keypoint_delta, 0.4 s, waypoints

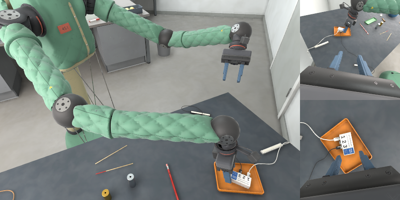R 240 654 344, 24 96 -13, -48 0 -88, 55. L 310 476 661, -28 64 -72, -92 3 39, 45. Camera 1471, -5 65 76, 100 7 0

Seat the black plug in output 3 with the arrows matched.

R490425511513500521489500477 L500500500500500501499500501
